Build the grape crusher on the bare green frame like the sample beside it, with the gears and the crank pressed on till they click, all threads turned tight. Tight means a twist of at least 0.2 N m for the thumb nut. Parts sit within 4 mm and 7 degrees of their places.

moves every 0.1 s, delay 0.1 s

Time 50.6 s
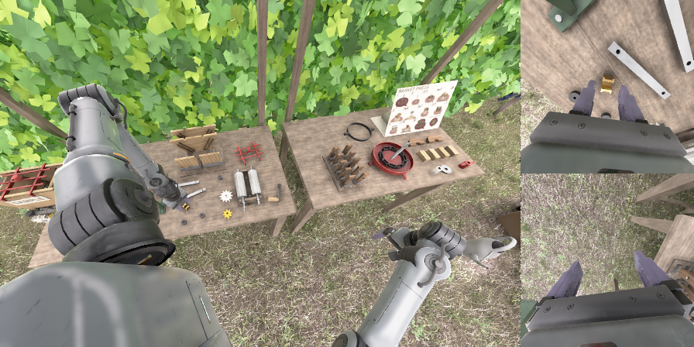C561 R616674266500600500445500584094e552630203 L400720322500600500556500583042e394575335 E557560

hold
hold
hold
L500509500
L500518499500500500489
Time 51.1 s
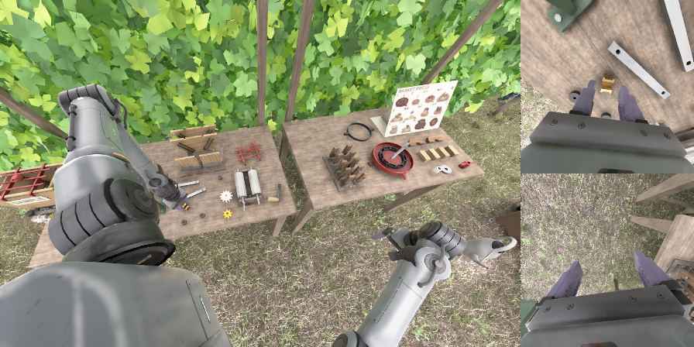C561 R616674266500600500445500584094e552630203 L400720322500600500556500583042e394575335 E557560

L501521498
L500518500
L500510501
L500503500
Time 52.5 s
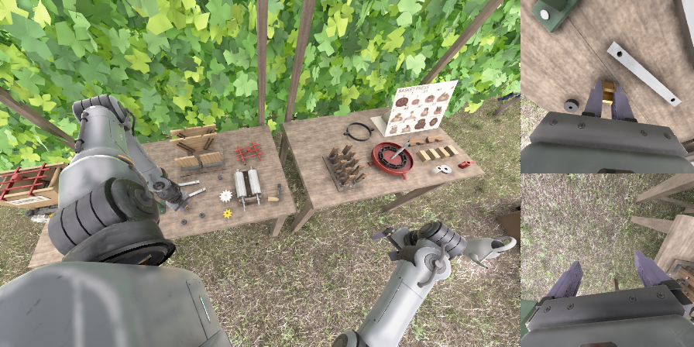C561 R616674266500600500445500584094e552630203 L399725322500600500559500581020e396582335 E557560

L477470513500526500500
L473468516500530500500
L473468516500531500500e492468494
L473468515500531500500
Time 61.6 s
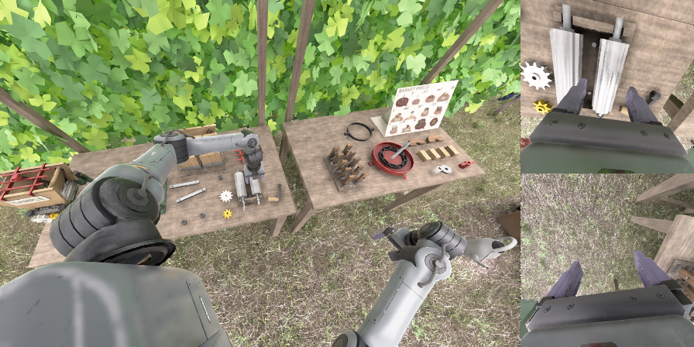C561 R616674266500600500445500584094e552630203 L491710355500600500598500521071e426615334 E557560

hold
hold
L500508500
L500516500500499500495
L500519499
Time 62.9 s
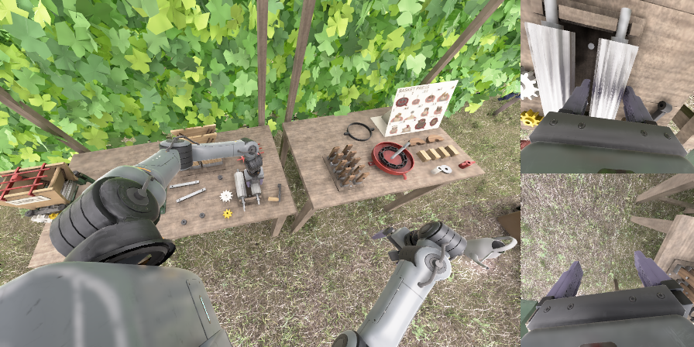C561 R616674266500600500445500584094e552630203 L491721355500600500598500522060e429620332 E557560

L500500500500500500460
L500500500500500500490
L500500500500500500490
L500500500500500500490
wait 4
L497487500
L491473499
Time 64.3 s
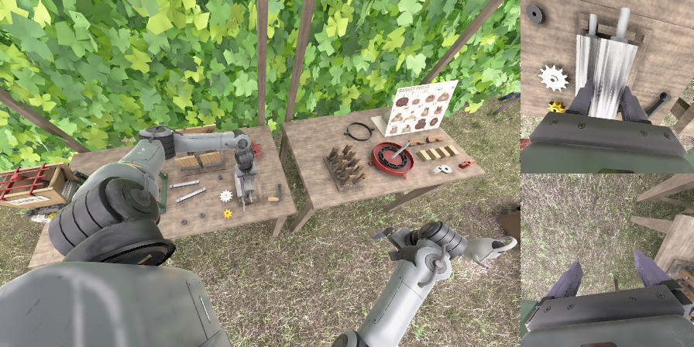C561 R616673266500600500445500584094e552630203 L480706353500600500598500522049e417610335 E557560

L458460497
L458460497
L458461497
L457463496
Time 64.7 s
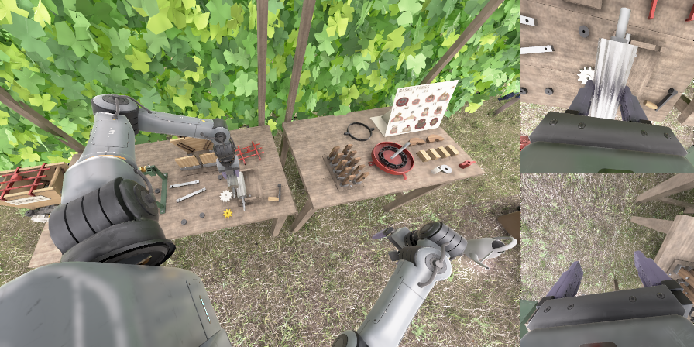C561 R616673266500600500445500584094e552630203 L461690352500600500598500522049e402584338 E557560

L454468495
L451472495
L447479495
L445486496
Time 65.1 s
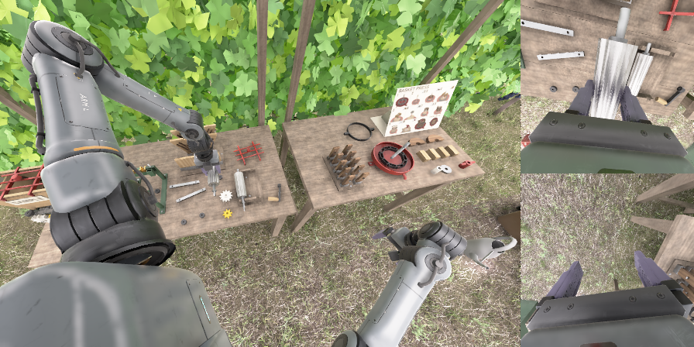C561 R616673266500600500445500584094e552630203 L440678349500600500598500522049e403548337 E557560

L444492495
L444496495
L444497495
L444497495
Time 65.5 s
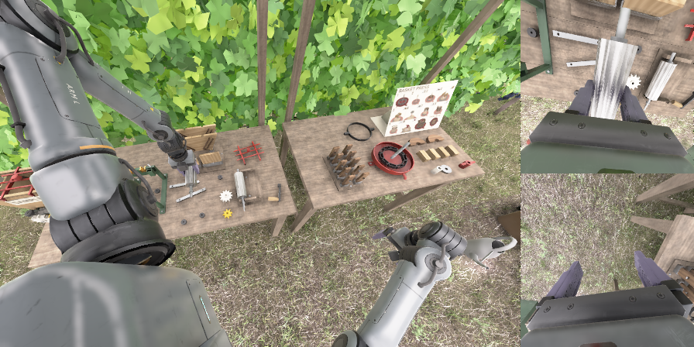C561 R616673266500600500445500584094e552630203 L416676346500600500598500522049e403534331 E557560

L444497495
L444498495
L444498495
L444497495
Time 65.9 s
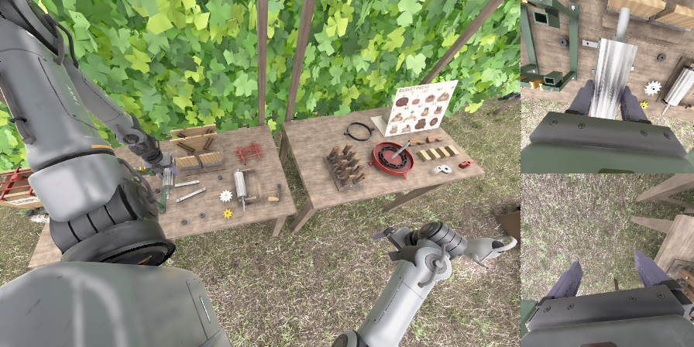C561 R616673266500600500445500584094e552630203 L395676344500600500598500522049e401532329 E557560

L444497494
L444498494
L444501495
L445505495
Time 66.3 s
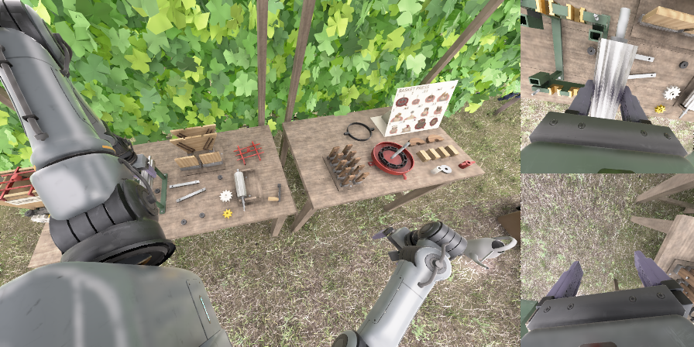C561 R616673266500600500445500584094e552630203 L367676341500600500598500522049e398536329 E557560

L447512495
L449519495
L457522496
L466520497
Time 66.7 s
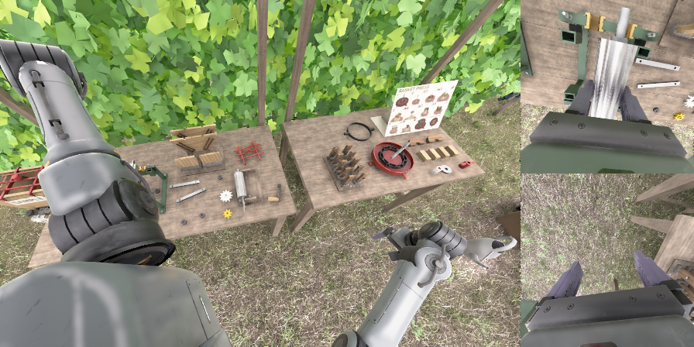C561 R616673266500600500445500584094e552630203 L345684338500600500598500522049e392551331 E557560

Re499500500 L480517499e500539505
L491513500
L497506499500500501500
hold
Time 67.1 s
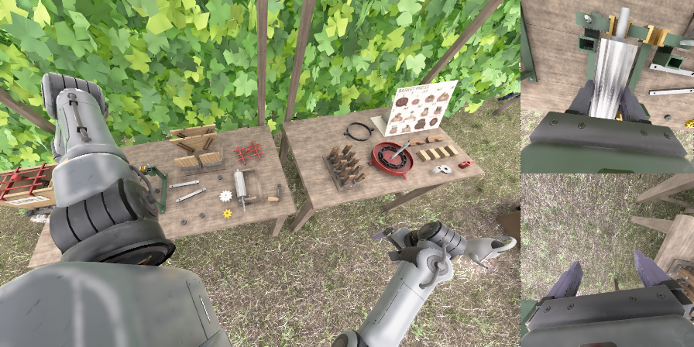C561 R616673266500600500445500584094e552630203 L338692337500600500598500522049e391568333 E557560

hold
L499497501
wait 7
L498497501
hold
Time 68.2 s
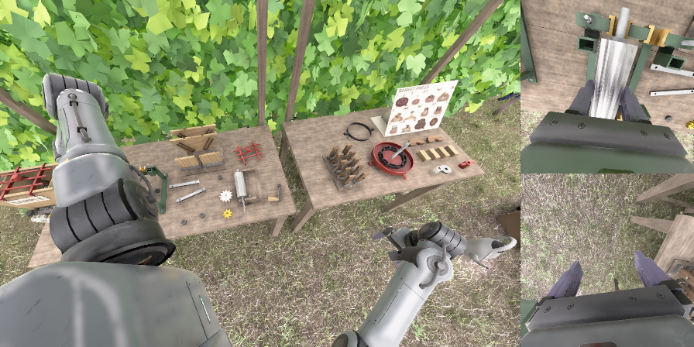C561 R616674266500600500445500584094e552630203 L338692337500600500598500521049e391568333 E557560

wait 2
L499498501
L499500501
L499501500
L499502500
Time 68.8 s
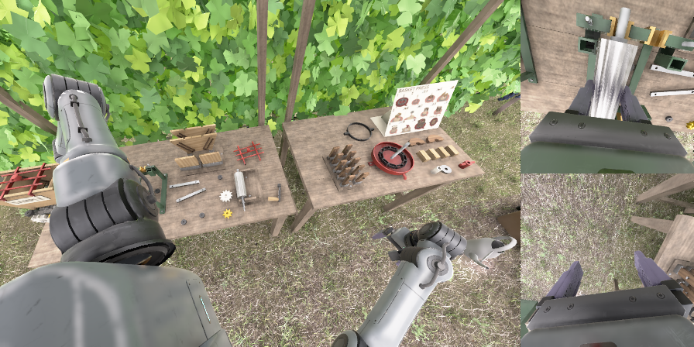C561 R616674266500600500445500584094e552630203 L337692337500600500598500521049e391569333 E557560

L499502500
L499503500
L499502501
L499502501
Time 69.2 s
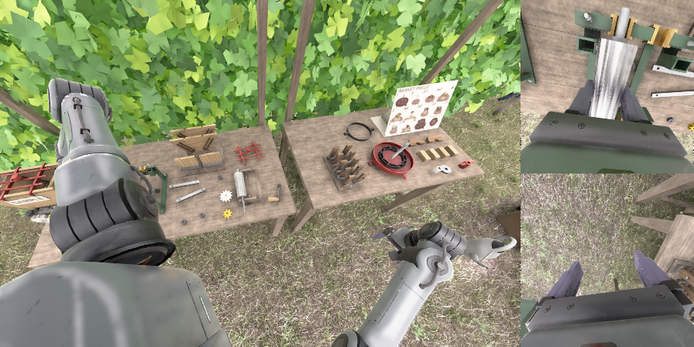C561 R616674266500600500445500584094e552630203 L337694337500600500598500521049e391571332 E557560

L500502501
L500502500
L499502501
L499502501
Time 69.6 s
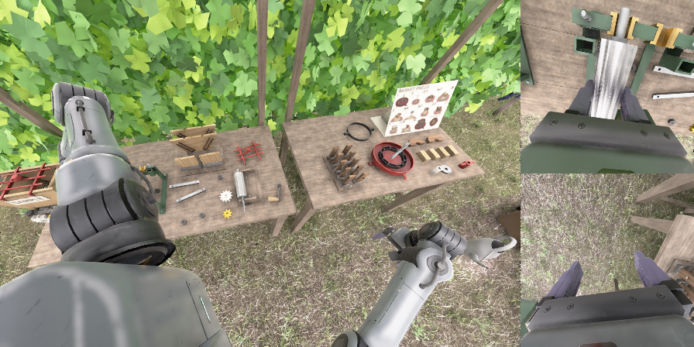C561 R616674266500600500445500584094e552630203 L337696337500600500598500521049e391573332 E557560

L499501501
hold
hold
L500497500
hold
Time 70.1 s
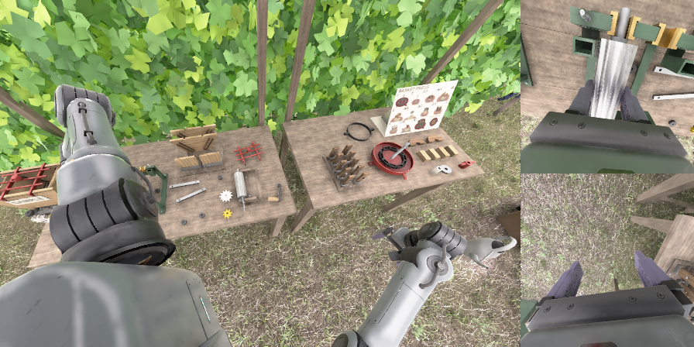C561 R616674266500600500445500584094e552630203 L337697337500600500598500521049e391574332 E557560

L499497501
hold
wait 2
L499500500500500500510
L499500500500500500507
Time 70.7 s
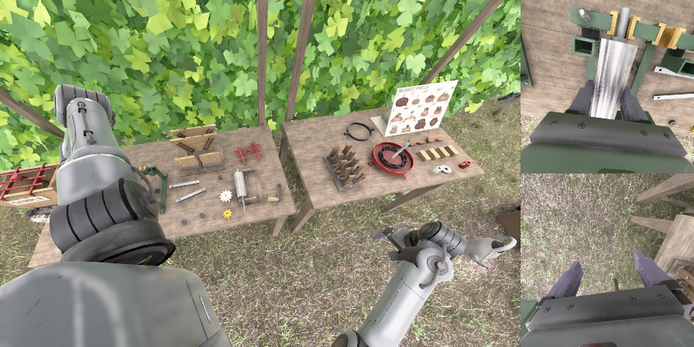C561 R616674266500600500445500584094e552630203 L337697337500600500598500521049e391574332 E557560

hold
L500500500
hold
hold
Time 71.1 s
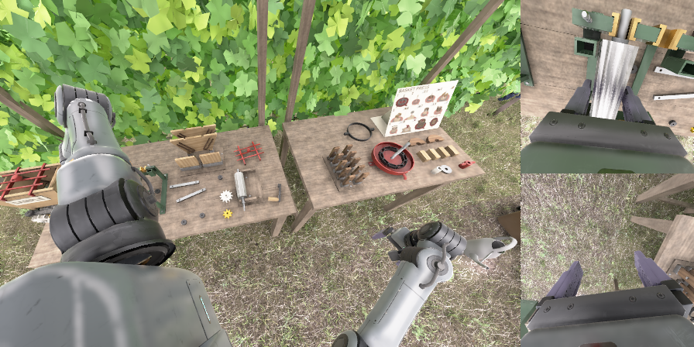C561 R616674266500600500445500584094e552630203 L337697337500600500598500521056e391574332 E557560

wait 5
L501500500
hold
L501500500
hold
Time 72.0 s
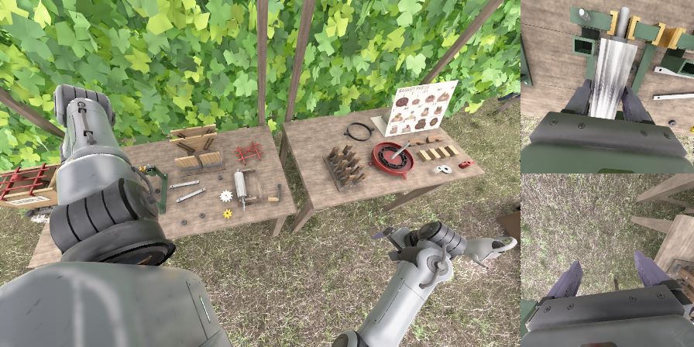C561 R616674266500600500445500584094e552630203 L337697337500600500598500521056e391574332 E557560

hold
L500487500
L502474500
L510464502e506459503
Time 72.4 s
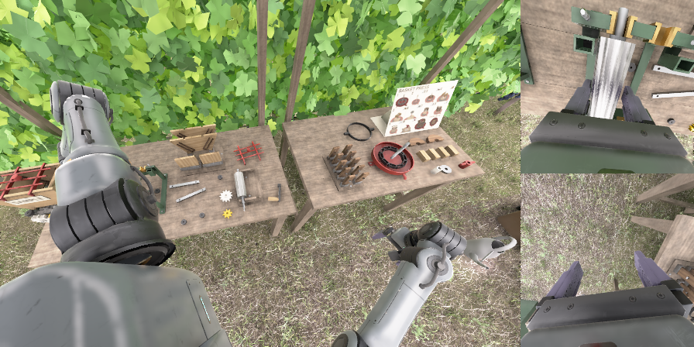C561 R616674266500600500445500584094e552630203 L338694337500600500598500521056e391572332 E557560

L524465502500500499503
L539477504
L550493504
L554500504
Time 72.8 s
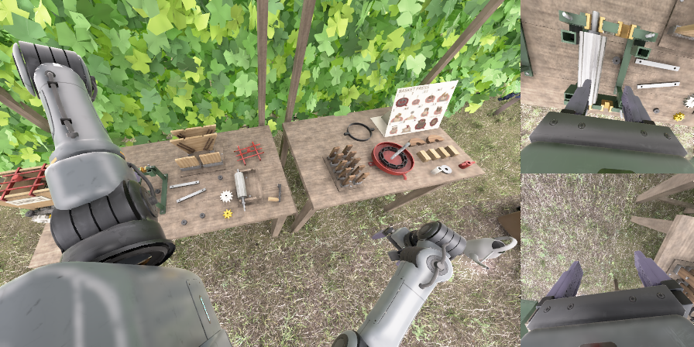C561 R616674266500600500445500584094e552630203 L347682338500600501598500521056e395553333 E557560

L554500505499500500505
L554500506
L554500505
L554500505
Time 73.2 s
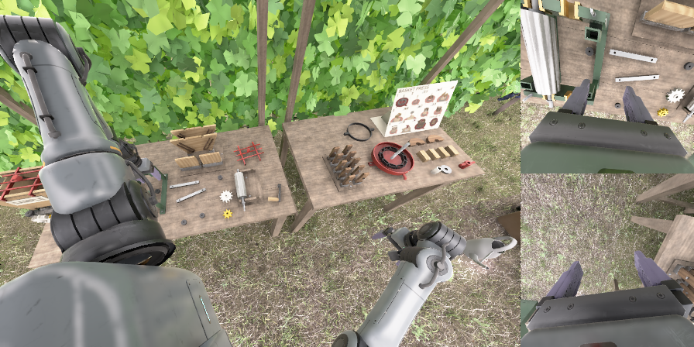C561 R616674266500600500445500584094e552630203 L371682341500600500598500521061e399542333 E557560

L553500505
L553503505
L553505505500500500504
L553508505
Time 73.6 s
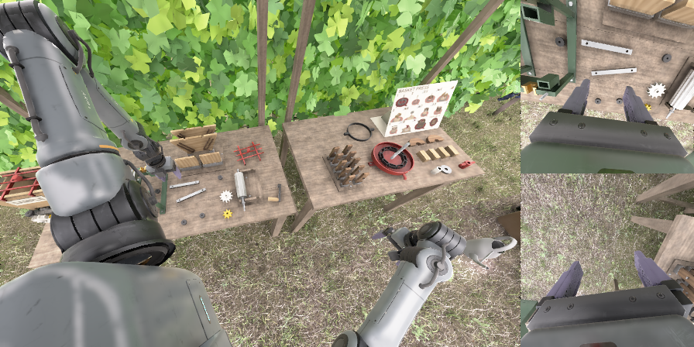C561 R616674266500600500445500584094e552630203 L398683343500600500598500521061e402538333 E557560

L552511505500500500505
L552514504
L551517504
L550518505
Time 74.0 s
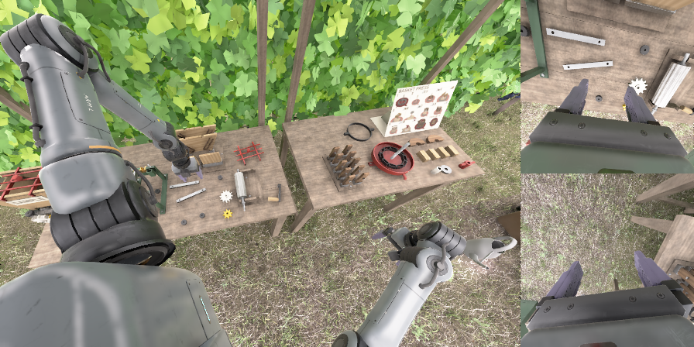C561 R616674266500600500445500584094e552630203 L421688346500600500598500521066e402544335 E557560

L550519505500500500503
L551519505
L550519504
L550519504
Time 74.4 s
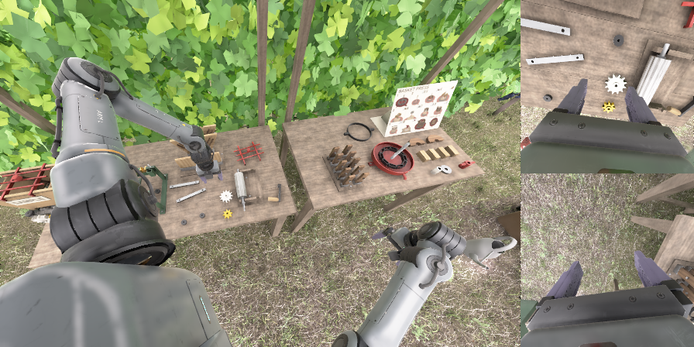C561 R616674266500600500445500584094e552630203 L440695348500600500598500521069e400563338 E557560

L550519505
L550518505
L546518504500500500503
L533518502
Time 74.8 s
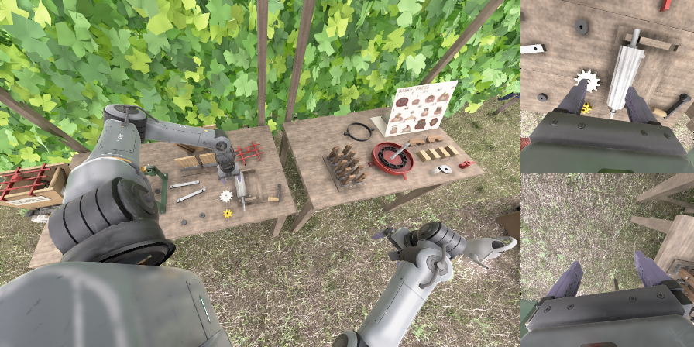C561 R616674266500600500445500584094e552630203 L462704350500600500598500521069e403591337 E557560

L517517501
L506510501
hold
L500500500
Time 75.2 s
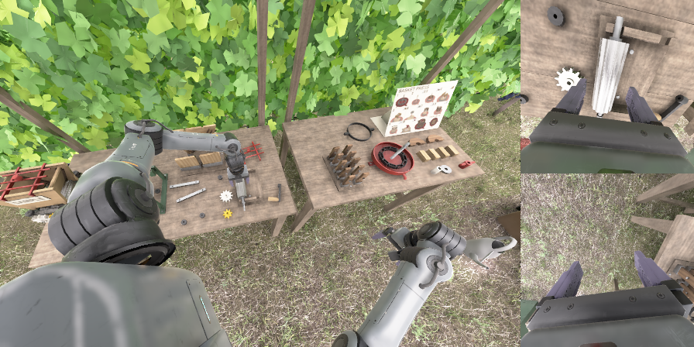C561 R616674266500600500445500584094e552630203 L472710351500600500598500521072e410604335 E557560

hold
hold
hold
hold
L499508500
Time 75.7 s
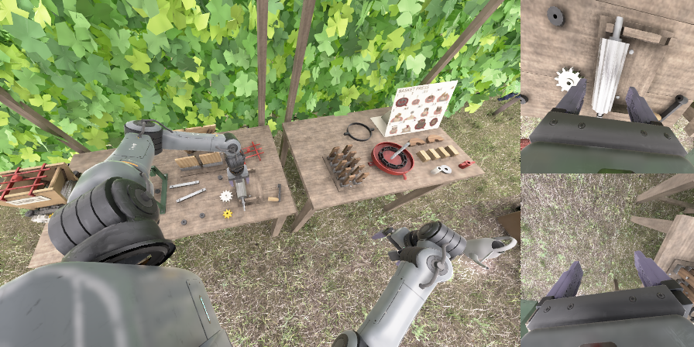C561 R616674266500600500445500584094e552630203 L472710351500600500598500521072e410604335 E557560

L499516500500499500494
L499519499
L499518500501500500488
L499517500
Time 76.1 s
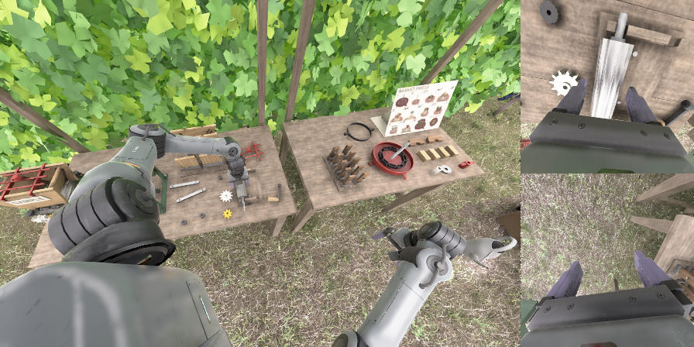C561 R616674266500600500445500584094e552630203 L471717351500600500598500522064e411607334 E557560

L500514500
L501508500
hold
hold
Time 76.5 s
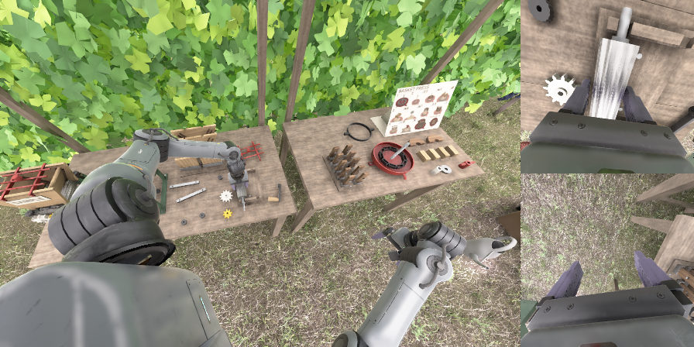C561 R616674266500600500445500584094e552630203 L471722351500600500598500522060e412610333 E557560

L499499500500500500460
L499500500500500500460
L500500500500500500460
hold
hold
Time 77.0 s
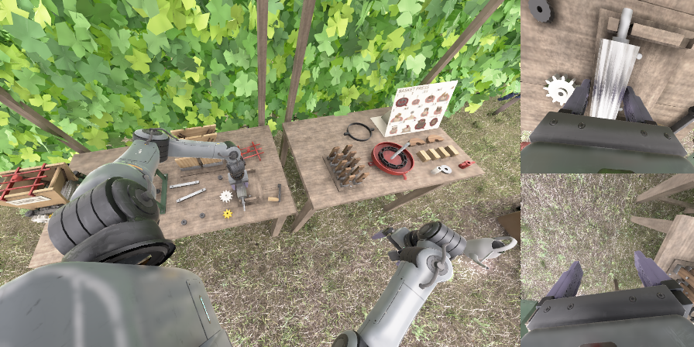C561 R616674266500600500445500584094e552630203 L471722351500600501598500522060e412610333 E557560

L499500500500500500460
L499500500500500500490
L499500500500500500490
L499500500500500500490
hold
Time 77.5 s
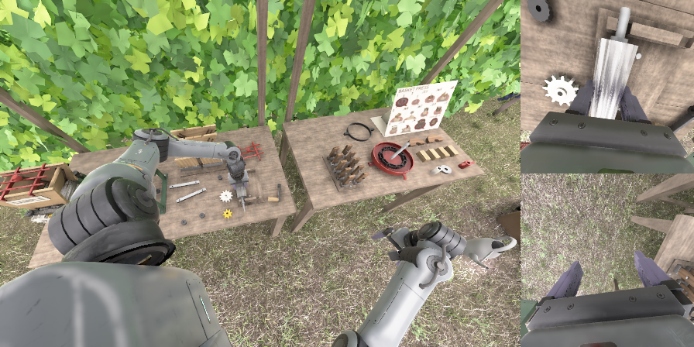C561 R616674266500600500445500584094e552630203 L471722351500600501598500522049e412610333 E557560

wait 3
L497488500499500501500
L491476500499500502500
L475468500499500506500
L461467499499500508500
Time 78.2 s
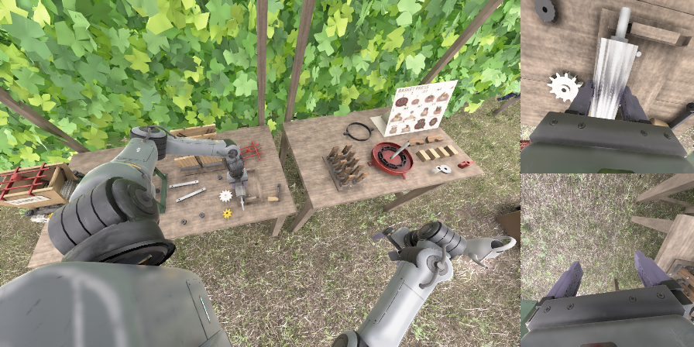C561 R616674266500600500445500584094e552630203 L470717350499600500598501522049e411607334 E557560

L455466497498500509500
L454467497498500510500
L454468498498500510500
L454468497498500510500
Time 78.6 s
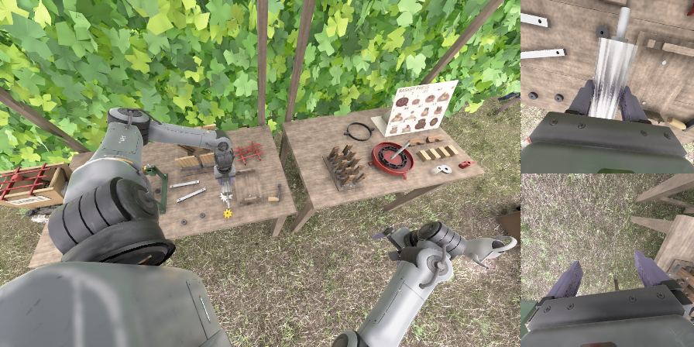C561 R616674266500600500445500584094e552630203 L451704349486599497597515522049e404592337 E557560

L454468497498500510500
L454469498498500510500
L453469498498500510500
L453470497498500510500
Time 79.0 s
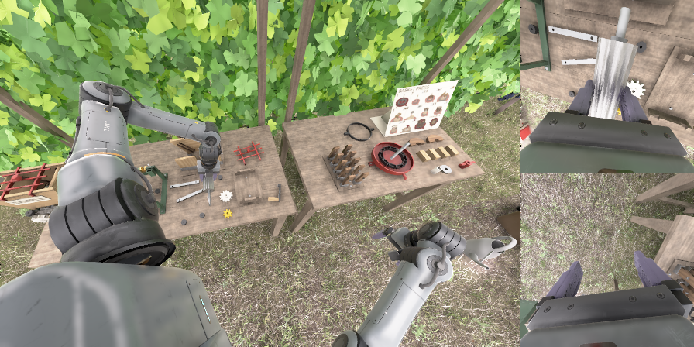C561 R616674266500600500445500584094e552630203 L431691347471596494593529521049e400574338 E557560

L451474497497500510500
L450478497497500510500
L448482496498500510500
L447486496498500510500
